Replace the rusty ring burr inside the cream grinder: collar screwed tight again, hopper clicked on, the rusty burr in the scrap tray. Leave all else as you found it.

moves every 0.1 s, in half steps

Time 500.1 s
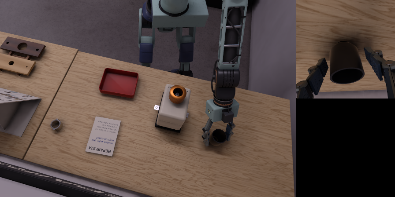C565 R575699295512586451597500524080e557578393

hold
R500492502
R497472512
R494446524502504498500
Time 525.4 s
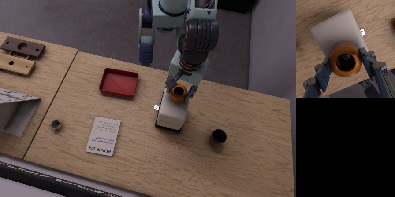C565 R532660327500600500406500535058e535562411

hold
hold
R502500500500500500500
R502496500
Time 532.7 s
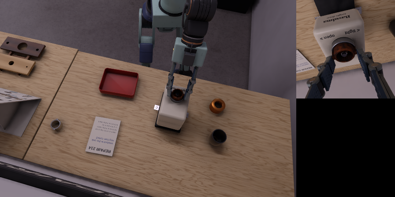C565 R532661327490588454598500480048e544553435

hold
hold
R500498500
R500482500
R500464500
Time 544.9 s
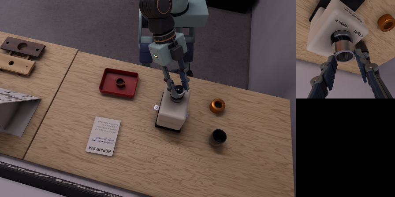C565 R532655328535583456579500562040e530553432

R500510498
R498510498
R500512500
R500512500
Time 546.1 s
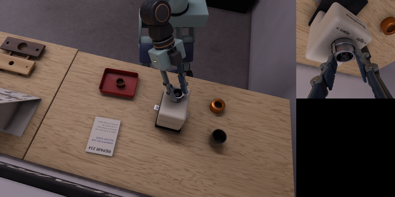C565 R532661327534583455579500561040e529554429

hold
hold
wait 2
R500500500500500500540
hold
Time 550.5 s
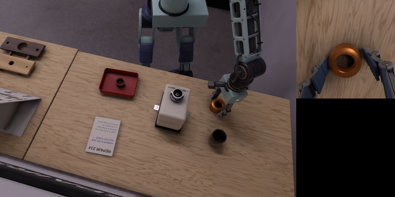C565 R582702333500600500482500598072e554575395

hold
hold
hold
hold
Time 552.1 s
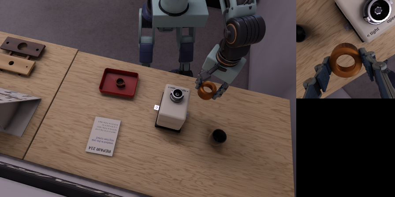C565 R556659330501600500417501555058e536561412

R415448490500448502500
R413456490500454502500
R419470490500462500500
R432492494502472500500
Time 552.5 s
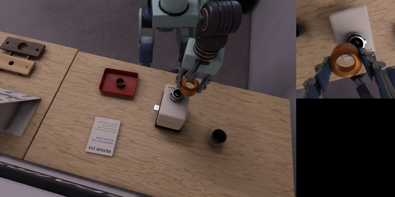C565 R538649328501600499403501524058e529560414

R452510495500482502500
R478526498500490502500
R496524500
hold
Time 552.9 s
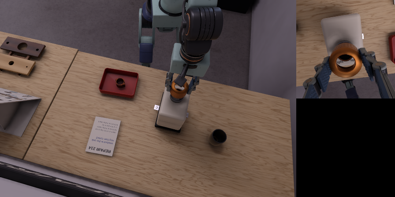C565 R531653327500600500401500514058e527561413

R500502500
hold
hold
R500500500500498500500
R502504498500496500500
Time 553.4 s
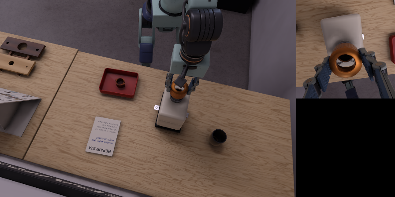C565 R531653327500600500401500514058e527561413

R502510498500494500500
R502512500500494500500
R500512500500494500500
R500510500
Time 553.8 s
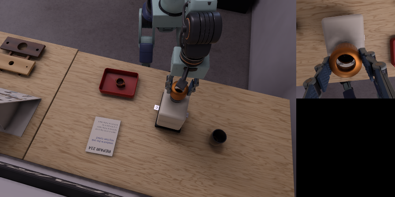C565 R532655327500600500400500510058e527561412

R500510500
R500510502
R500510500
R500510500
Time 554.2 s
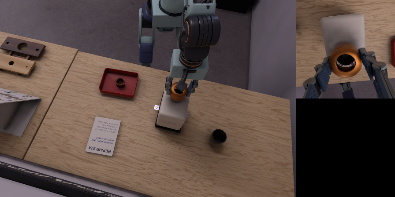C565 R532658327500600500400500509058e526562412

R500510500
R500508500
R500508500
R500510500
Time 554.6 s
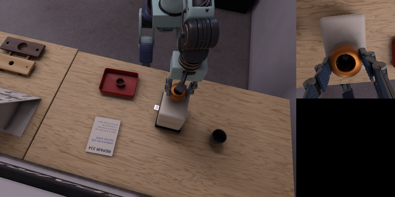C565 R532660327500600500400500509058e526562411

R500510500
R500510500
R500508500
R500500500
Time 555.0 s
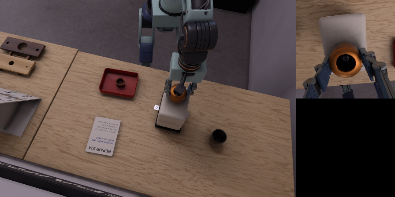C565 R532661327500600500400500509058e526562411

hold
hold
hold
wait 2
R500502500500544500500
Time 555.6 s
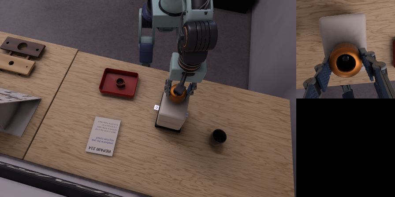C565 R532661327500600500401500513058e526562411

R500502500500590500500
R500502500500606498500
R500502500498606498500
R500502500498604500500
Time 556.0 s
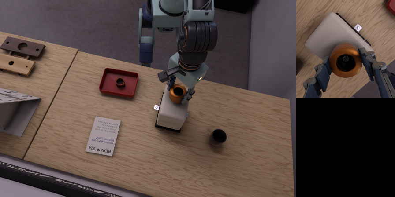C565 R532662327500600500439500579058e530562410

R500502500498606498500
R500502500498606498500
R500502500498606500500
R500502500498606500500
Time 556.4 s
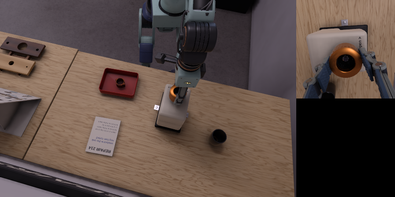C565 R532662327500600500515500599058e533562410

R500502500498606500500
R500502500498606500500
R500502500498608500500
R500502500498606500500
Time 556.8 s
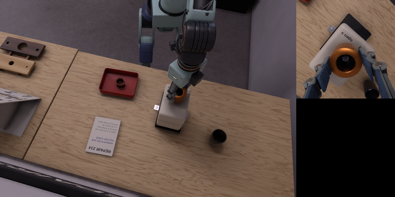C565 R532662327501600500582500558058e537562410

R500502500498606500500
R500502500500606500500
R500502500500608500500
R500502500500606500500
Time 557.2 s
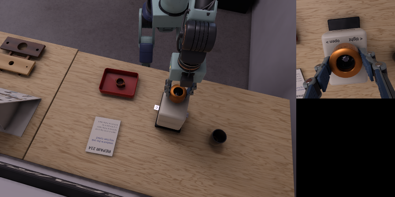C565 R532662327500600500598500482058e540562410

R498502500500606500500e526504497
R498502500500606500500
R498502500498606500500
R498502500498606500500
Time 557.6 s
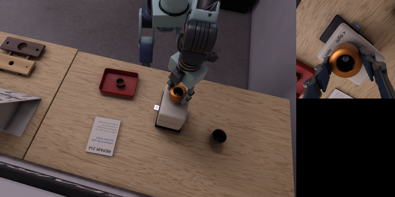C565 R532662327500600500555500417058e546563410

R498502500498606498500
R498502500498606498500
R498502500498608500500
R498502500498608500500
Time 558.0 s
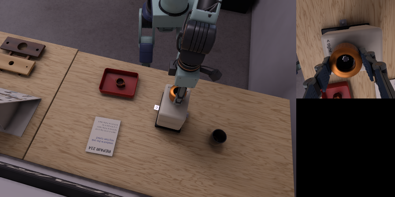C565 R532662327500600500478500402058e550564409

R498502500498608500500
R498502500500606500500
R498502500500608502500
R498502500500606502500
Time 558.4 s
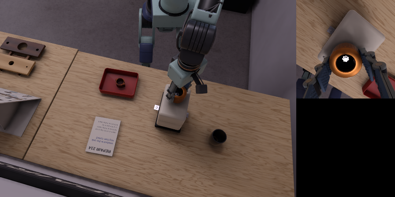C565 R532662327500600500415500448058e555566408

R498502502500608500500
R498502502500606500500e535516493
R498502502500602500500
R498502500500564500500
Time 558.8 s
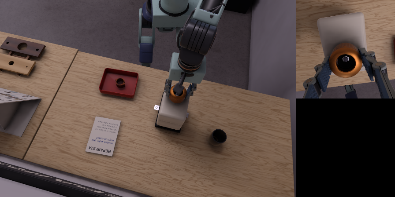C565 R532662327500600500402500519058e562569407

R498502500500522500500
hold
hold
R498502502500498500511
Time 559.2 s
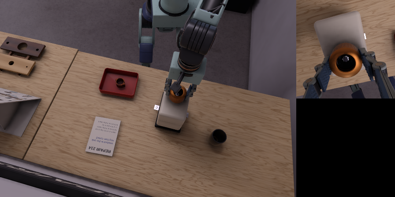C565 R532662327500600500403500523058e563569407

hold
hold
hold
R500500498500492500500
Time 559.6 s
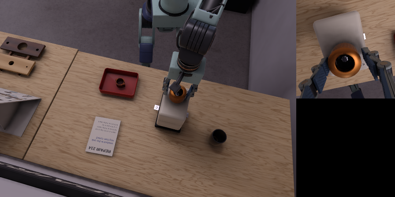C565 R532662327500600500402500522069e562569407

R500500498500456500500
R500500500500416500500
R500498500500398500500
R500500500500392502500
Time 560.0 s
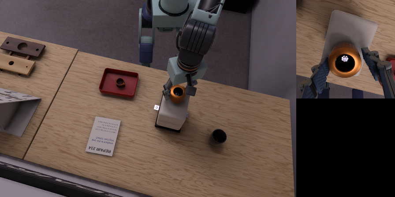C565 R531662327500600500408500462069e558567408

R500500500500394502500
R502500500500392500500
R500498500502394500500
R500500500502394500500
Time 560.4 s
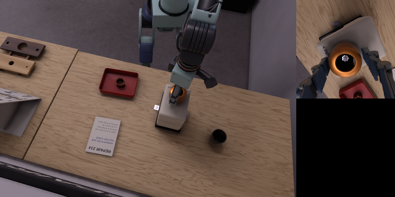C565 R531662327500600500463500407069e552565409

R500500500500394500500
R500500500500392500500
R500500500500394500500
R500500498500396500500
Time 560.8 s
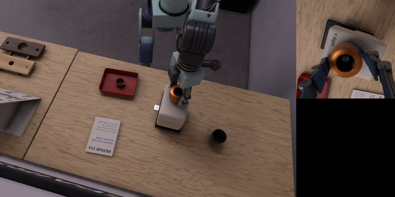C565 R531662327500600500541500409069e547563409

R500500500500392502500
R502500500500392502500
R500500500502394500500
R500500500502396500500
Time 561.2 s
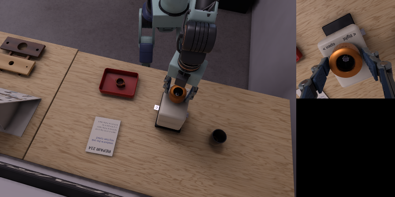C565 R531662327500600500594500466069e542563410

R500500500500394500500
R500500500500392500500
R498500500500394502500
R500500500500394502500
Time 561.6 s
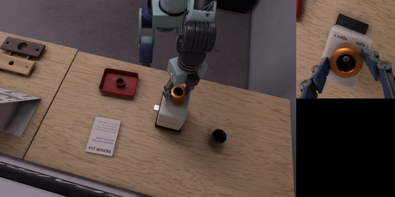C565 R531662327500600499589501545069e538562410

R502500500500394500500
R500500500502394500500e490500499
R500500500502392502500
R502500500500394502500
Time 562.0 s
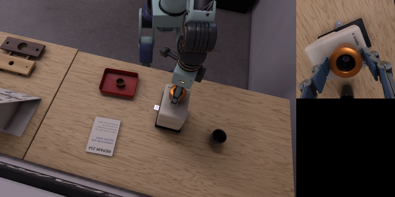C565 R532662327500600500529500596069e535562410

R500500500500396500500
R500500500500394500500
R500502500500392500500
R500500500500392502500
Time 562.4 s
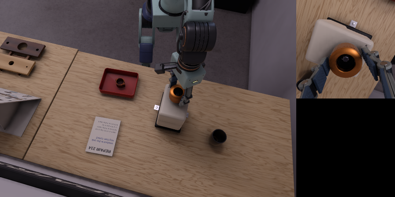C565 R532662327500600499451501587069e531562411

R500500500502394502500
R500500500502396500500
R500500500500394500500
R500500500500400500500
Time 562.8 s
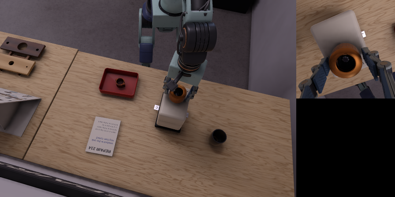C565 R532662327500600500404500527069e527562410

R500500500500438500500
R498500498500478500500
R500500500
hold
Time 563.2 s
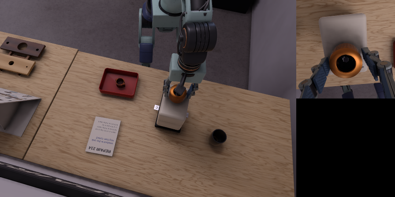C565 R532662327500600500400500509069e525563410

R500500500500502500475
hold
hold
hold
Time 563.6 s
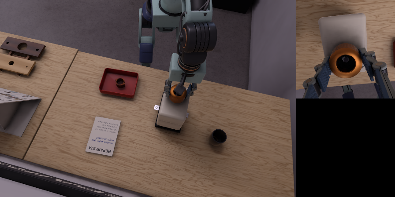C565 R532662327500600500400500509058e525563410

hold
hold
R500500500500508500500
R500500500500544500500
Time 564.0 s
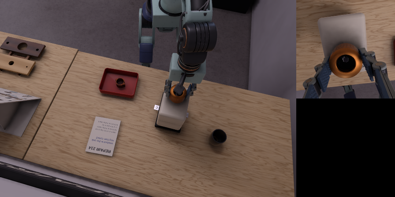C565 R531662327500600500401500515058e526563410

R500500500500584500500
R500500500500604500500
R500500500498608498500
R500500500498608498500
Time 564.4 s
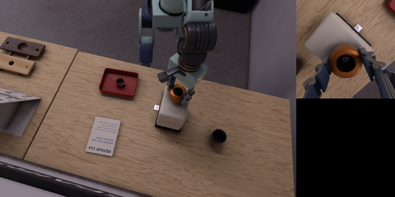C565 R531662327500600500440500580058e529562410

R500500500498606498500
R500500500498606498500
R500500500498606498500
R500500500498606498500
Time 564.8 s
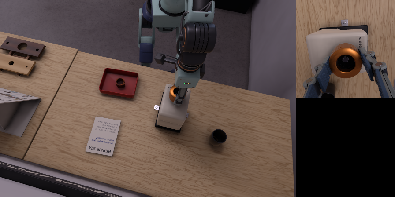C565 R531662327500600500515500599058e533562410

R500500500498606500500
R500500500498606500500
R500500498498610500500
R500500498498606500500e526500502
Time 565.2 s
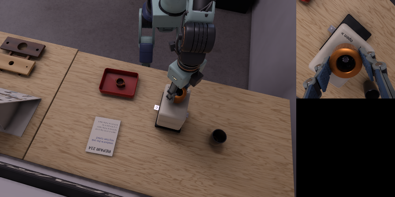C565 R532662327501600500581499558058e536562410

R500500498498606500500
R500500498498608502500
R500500498498608500500
R500500498498606500500
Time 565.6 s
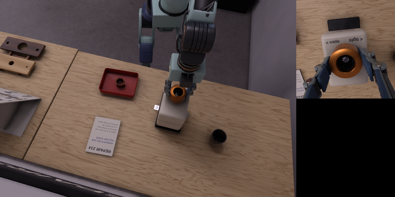C565 R532662328500600500598500482058e541562410

R498500498500606500500
R498500498500606500500
R498500498498606500500
R498500500498608500500
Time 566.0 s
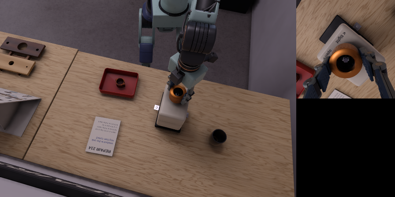C565 R532663327500600500555500417058e545563409

R498500500498608500500
R498500500498606500500
R498500500498608500500
R496500500498608500500
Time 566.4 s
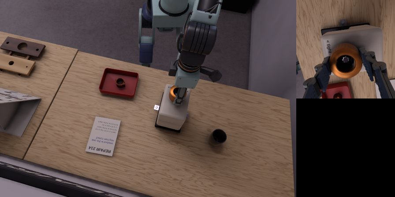C565 R532663327500600500479500402058e550564409

R496500500498606500500
R496500502498608500500e530508499
R498500502498606500500
R498500502500608502500
